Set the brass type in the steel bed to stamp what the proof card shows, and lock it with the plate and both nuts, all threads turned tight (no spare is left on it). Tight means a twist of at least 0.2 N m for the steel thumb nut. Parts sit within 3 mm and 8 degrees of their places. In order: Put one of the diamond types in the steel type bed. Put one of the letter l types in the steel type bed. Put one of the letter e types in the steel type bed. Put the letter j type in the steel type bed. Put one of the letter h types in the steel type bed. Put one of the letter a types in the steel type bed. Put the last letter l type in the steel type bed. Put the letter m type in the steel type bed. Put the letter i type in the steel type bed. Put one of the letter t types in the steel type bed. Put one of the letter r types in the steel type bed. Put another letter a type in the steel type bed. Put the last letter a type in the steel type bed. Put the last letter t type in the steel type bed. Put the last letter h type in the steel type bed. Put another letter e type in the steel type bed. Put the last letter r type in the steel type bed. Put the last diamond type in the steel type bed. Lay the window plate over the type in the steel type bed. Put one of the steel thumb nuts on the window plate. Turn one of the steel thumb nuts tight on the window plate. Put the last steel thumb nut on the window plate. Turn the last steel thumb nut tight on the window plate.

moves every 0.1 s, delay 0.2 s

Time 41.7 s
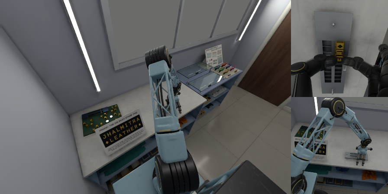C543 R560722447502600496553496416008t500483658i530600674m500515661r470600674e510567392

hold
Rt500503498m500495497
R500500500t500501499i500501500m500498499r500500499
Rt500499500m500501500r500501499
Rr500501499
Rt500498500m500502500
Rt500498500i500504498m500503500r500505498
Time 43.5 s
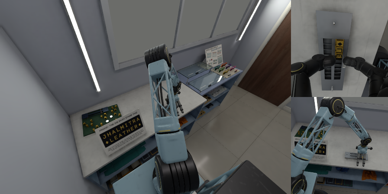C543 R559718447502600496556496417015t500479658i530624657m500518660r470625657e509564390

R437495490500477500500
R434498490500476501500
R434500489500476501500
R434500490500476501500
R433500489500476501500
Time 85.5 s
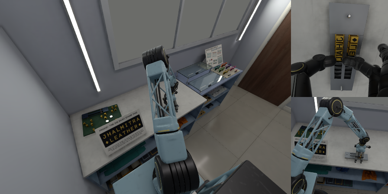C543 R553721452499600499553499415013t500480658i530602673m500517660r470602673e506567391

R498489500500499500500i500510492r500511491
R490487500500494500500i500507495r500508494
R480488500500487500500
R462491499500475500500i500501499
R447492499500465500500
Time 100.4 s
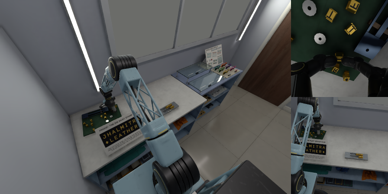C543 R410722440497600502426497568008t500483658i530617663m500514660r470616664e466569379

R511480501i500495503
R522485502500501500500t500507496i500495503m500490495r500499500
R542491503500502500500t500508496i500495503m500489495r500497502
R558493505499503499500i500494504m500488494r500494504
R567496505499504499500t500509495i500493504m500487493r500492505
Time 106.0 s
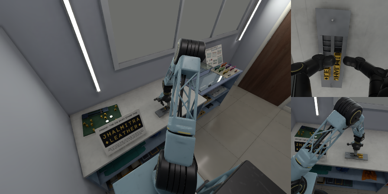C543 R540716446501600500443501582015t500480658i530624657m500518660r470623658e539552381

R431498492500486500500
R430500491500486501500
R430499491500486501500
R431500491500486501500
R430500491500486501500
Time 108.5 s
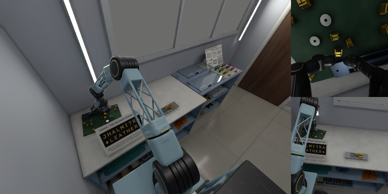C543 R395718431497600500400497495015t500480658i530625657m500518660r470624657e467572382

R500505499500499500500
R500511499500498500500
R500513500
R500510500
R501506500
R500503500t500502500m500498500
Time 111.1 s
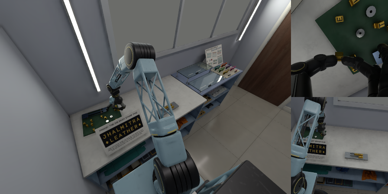C543 R437712434497600501403497523008t500483658i530596676m500515661r470598675e492554380

R568499508499514499500
R568499508499514499500t500504498m500494497
R568500508500514499500
R568500508500514499500i500501499r500501499
R568500508499514499500r500502499
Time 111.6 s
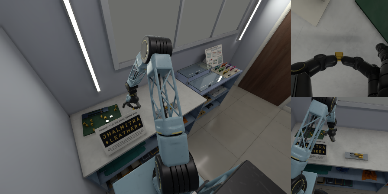C543 R469711438498600501411498545008t500483658i530595676m500515661r470595676e507550380

R568500508499514499500i500502499
R568500508500514499500
R568500507500514499500i500503499m500495497r500502499
R568500507499514499500r500502499
R566500508499514499500i500502499r500503499
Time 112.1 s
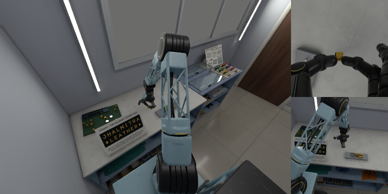C543 R510712442500600501428499569008t500483658i530597675m500514661r470597675e528548379

R559504507500512499500r500502499
R548507505500510500500
R530508503500506500500
R515506502500503499500i500499500m500494497r500499500
R505503501
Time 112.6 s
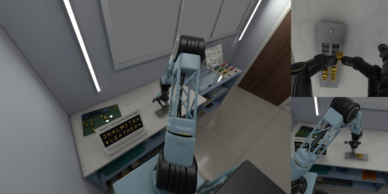C543 R540714445500600500445500583008t500483658i530599674m500515661r470599674e543551379

R501501500
hold
hold
R499500500501500500500
R500502499502500501500
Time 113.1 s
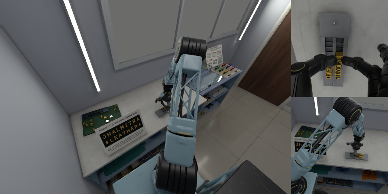C543 R542715445501600500446501584008t500483658i530598674m500515661r470598674e542552380

R500504499502500501500
R500505499503500501500
R499506499
R500505499
R500505500
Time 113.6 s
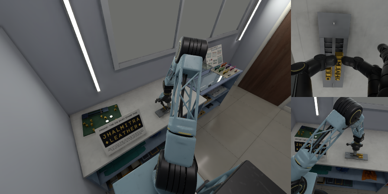C543 R542717445499600503446497584008t500483658i530598674m500515661r470598674e544552380

R500506500
R500506499
R500505500
R500505500
R500506500
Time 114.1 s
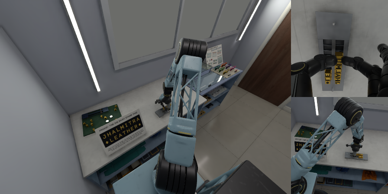C543 R542720445499600504446497584008t500483658i530598674m500515661r470598674e544554381

R500504499
R500502499
Rt500504497i500499501r500499501
hold
hold
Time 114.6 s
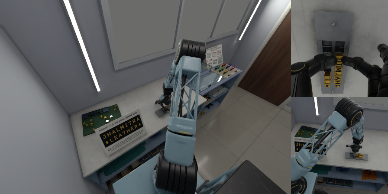C543 R542722445499600504446497584008t500483658i530598674m500515661r470598674e544555382

Rt500502499m500497499
Rt500500501i500501499m500499500r500501499
Rt500499500m500501500
hold
Rt500498500m500502500
Rt500497500m500503500
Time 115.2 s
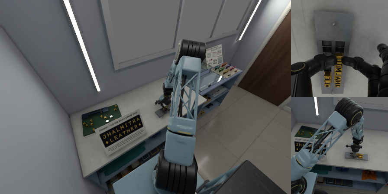C543 R542722445499600504446497584008t500483659i530598675m500515661r470598675e544555382

Ri500507496m500503500r500507496
Ri500517491r500514492
Ri500519488m500501499r500516490
Ri500516489r500514491
R500496500i500506495r500511492
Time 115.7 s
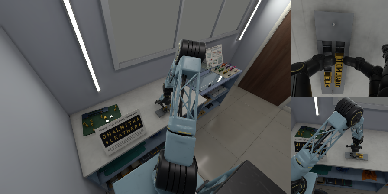C543 R542722445499600504446497584015t500480658i530614666m500518661r470610668e544555382

R500490500i500508493r500508494
R493486500500503500500i500509492r500507495
R483485500500507500500r500505496
R466487500500514500500i500505496
R449490499500520500500i500504496
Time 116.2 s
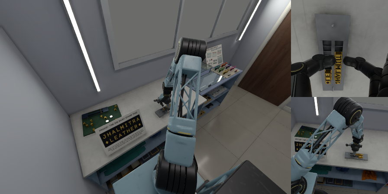C543 R539717445499600504450496587015t500480658i530622660m500518660r470624658e541551380

R440494499499524500500i500502498
R438497499499525500500
R440499499499524500500
R439500499499524500500
R437500498499525500500
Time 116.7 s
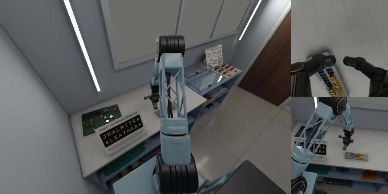C543 R513714445500600503486497599015t500480658i530625657m500518660r470625657e519549380

R436500499500525500500
R436500498500525500500
R434500498499527500500e449509491
R431500499499528500500
R429501499500528500500
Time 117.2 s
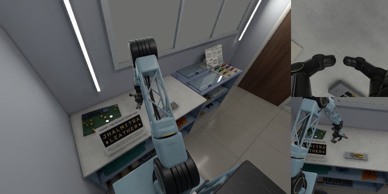C543 R479714445501600501534498594015t500480658i530625657m500518660r470625657e490551377

R428500498500529501500
R429500498500529501500
R430500499501529500500
R434503498501526500500
R442507498500523501500
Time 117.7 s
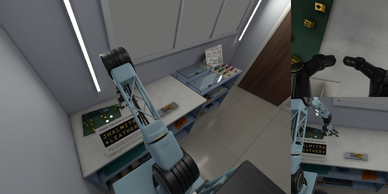C543 R437714445501600500581499558015t500480658i530625657m500518660r470625657e456562368

R460509500500517501500
R478509500501509501500
R490506499501504501500
R497502500
hold
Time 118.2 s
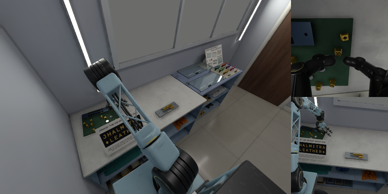C543 R418718444500600500594500535015t500480658i530625657m500518660r470625657e444571364

hold
hold
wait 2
R501500500
hold
hold
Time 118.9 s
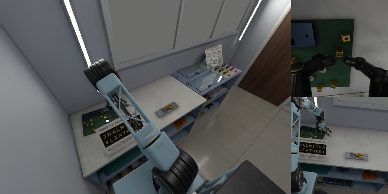C543 R418718445500600500594500535015t500480658i530625657m500518660r470625657e444571364

hold
R500505501500501500500
R500510501500502500500
R500512501
R500510500
R500506500
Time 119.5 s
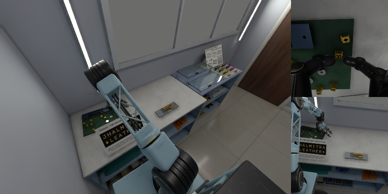C543 R418722445500600500594500533015t500480658i530625657m500518660r470625657e444574365

R500503499t500502499m500499500
R500501499t500505499m500495500
hold
Rt500501499i500499501m500498499r500499501
Rt500501499i500496503m500497498r500497503
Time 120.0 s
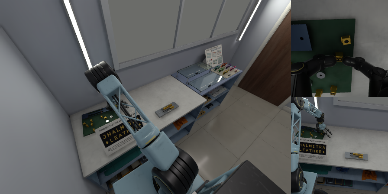C543 R418724445500600500594500533010t500483658i530625657m500515660r470625657e443575366

Rt500503499i500495504m500496498r500495505
R501499500t500503499i500495504r500495504
R501495500i500496504m500496498r500498502
R500488500t500504498i500495504m500495498r500499500
R500480500t500505498i500495504m500494497r500501499
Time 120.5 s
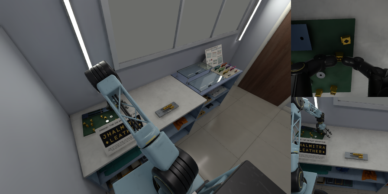C543 R418723445500600500594500533009t500483658i530619661m500515660r470617663e444574365

R502476500i500498501m500493497
R510481501500496500500t500506497i500497502m500492496r500501499
R522487501500490500500i500495503m500491496r500501499
R542492501499482500500t500507496i500493504m500490495r500501499
R558493501499476500500i500493505m500489495r500501499
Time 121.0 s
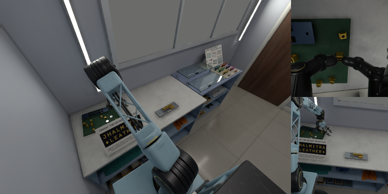C543 R423714445500600501592500539008t500483658i530613666m500515660r470613666e448566364

R568496501500472500500t500508495i500493504m500488494r500501500
R569498500500471500500i500493504r500499500
R569499500499471500500t500509495i500493504m500487493r500499501
R570499500499471500500t500508496i500493504m500488494r500495503
R569499500500471500500i500494503m500489494r500493505
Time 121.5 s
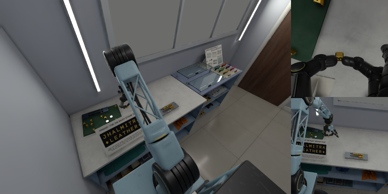C543 R457712444500600500561500579008t500483658i530602672m500515660r470611668e472555372

R567499500500472500500t500507496i500495502m500490495r500495503
R566500500499472499500r500497502
R567500501499472499500t500506497i500498501m500491496r500501499
R566500500499473500500m500492496r500499500
R565499500500474500500
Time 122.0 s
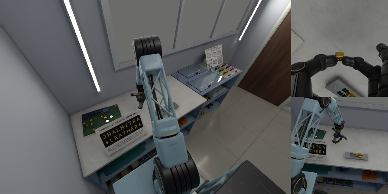C543 R493712444500600500512500599008t500483658i530596676m500515660r470605672e500549378

R564500500500474500500r500497502
R562499501500473500500t500505497m500493497r500495502
R560501501500475500500r500496502
R554505500500478500500r500498501
R542508500500483500500t500504497m500494497r500497501
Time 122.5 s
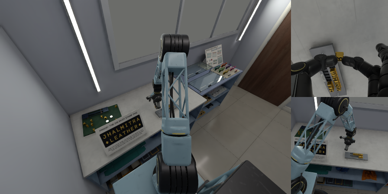C543 R527712443500600500463500593008t500484659i530595676m500515661r470600674e528548379

R525508500500490500500
R510506500500495500500
Ri500501500r500498501
R501500499
hold
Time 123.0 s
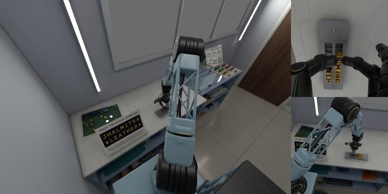C543 R539716443500600500446500584008t500484658i530595676m500515661r470596675e540551379

hold
R500501500501500500500
R500503500502500500500
R500504499503500501500
R500505498503500501500
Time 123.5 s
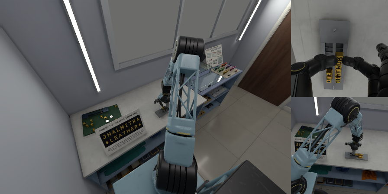C543 R539716443500600501446499584008t500484658i530596676m500515661r470595676e540551380

R501505498502500501500i500499500m500493496r500499500
R500506499
R499506500i500499500
R499506500
R500505500
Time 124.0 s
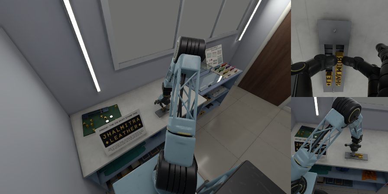C543 R539719442499600504446496584008t500484658i530595676m500515661r470594676e541551380

R500505500
R500506500
R500505500t500505497m500492496
R500502500t500506497m500491496
hold
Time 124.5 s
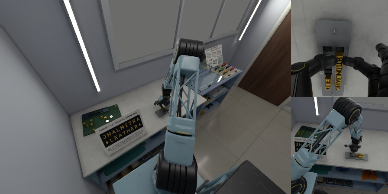C543 R539722443499600504446496584008t500484658i530595676m500515660r470594676e541554382

hold
Rt500503498m500495497
Rt500500499m500499499
Rt500499500m500501500
Rt500499500
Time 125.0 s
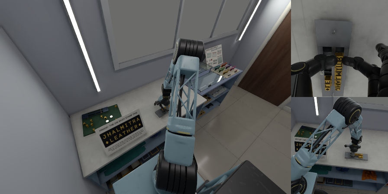C543 R539722443499600504446496584008t500484658i530595676m500515661r470594676e541554382

Rt500498500m500502500
Rt500496500i500514493m500503500r500514493
Rt500497500i500520489r500517491
Ri500523486r500517490
R500498500i500515489r500516489
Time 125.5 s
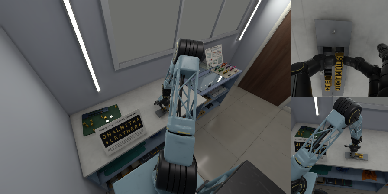C543 R539722443499600504446496584013t500481658i530602673m500517661r470601673e541554382

R500493500i500510492r500514490
R496488499i500505496m500500499r500511492
R487486498i500503497
R473488498i500505496
R454489497r500502498
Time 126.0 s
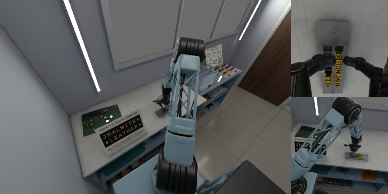C543 R538719442498600504446496584015t500480658i530621660m500518660r470624658e541552380

R440491495499499500500
R433495494
R432499494
R432500493500499500500
R432500492500498500500
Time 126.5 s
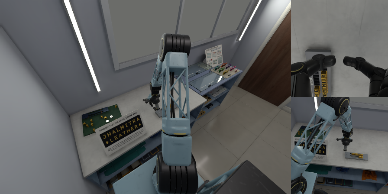C543 R507715440498600503446496584015t500480658i530624658m500518660r470623659e519548379

R433500492
R433500492499499500500e460504496
R433500491e460506495
R433500490500499500500e459506493
R433500489500499500500
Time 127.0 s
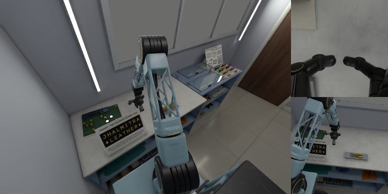C543 R474714437499600503444497583015t500480658i530624658m500518660r470623659e500548377

R433499489500499500500
R433500488500499500500
R433500487499499500500
R434500487499498500500
R434500486
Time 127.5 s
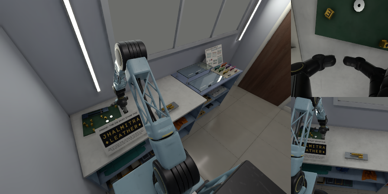C543 R438714432499600502443498582015t500480658i530624658m500518660r470623659e478552373

R434500484
R434500483500499500500
R435500483
R436500481500498500500
R437500479
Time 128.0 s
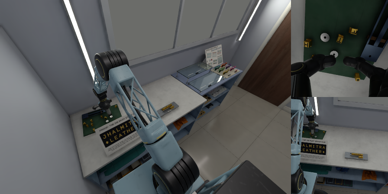C543 R402714424500600501441500581015t500480658i530624658m500518660r470623659e457560367

R441501479500499501500
R449505480500499501500
R461507484
R477508489500499500500
R490506495
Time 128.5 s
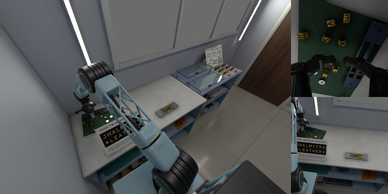C543 R372716414500600500439500580015t500480658i530624657m500518660r470623659e440570359

R497503499
hold
hold
R501500500
R501502500
R501508501500499500500
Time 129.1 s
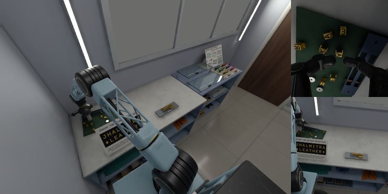C543 R367718412500600500439500579015t500480658i530624657m500518660r470623659e436574358

R500512501
R500512501
R500509500
R500505500
Rt500503500m500498500r500502498
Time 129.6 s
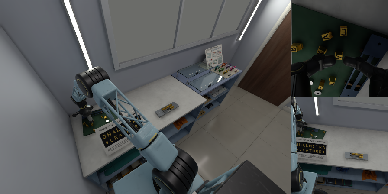C543 R367723412501600500438500579015t500480658i530624657m500518660r470623659e435578359

Rt500505500m500495500
R501500500
Rt500503498i500499501m500495498r500501499
Rt500503497i500496503m500494496r500499501
Rt500505497i500494505m500492496r500497502
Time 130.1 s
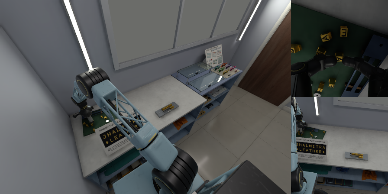C543 R367723412500600500438500579009t500483658i530624657m500515660r470622659e435578359

R500498500t500506497i500494505m500492496r500496503
R500492500i500492506m500491496r500496503
R500485500t500507496i500492506m500490495r500493505
R500479500t500508496i500493505m500489494r500492506
R503478502i500493505m500488494r500492505
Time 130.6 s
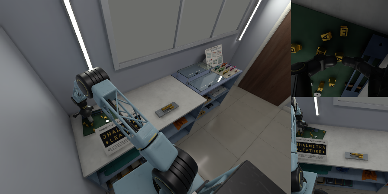C543 R367721412500600500438500579008t500483658i530615665m500515660r470617663e436576359

R512482505t500509495i500493504m500487493r500493505
R525486511i500494504r500493504
R542492517500501500500t500508495i500494503m500488493r500492504
R554496522t500508496i500494503m500488494r500494503
R561498522499502500500t500507496m500489494r500494503
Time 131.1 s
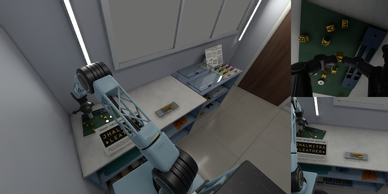C543 R373713414500600500438500578008t500483658i530606671m500515660r470607671e440569359

R563499520i500494503r500494503
R564499518i500494503m500490495r500494503
R564500516500501500500
R564499515500502500500t500506496
R565500514
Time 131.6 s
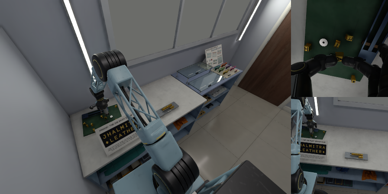C543 R404712424500600500440500580008t500483658i530597675m500515660r470597675e457559366

R565500513499501499500m500491495
R565500512499502499500
R565499512e539490510
R566499511e541491510
R566500510500501499500
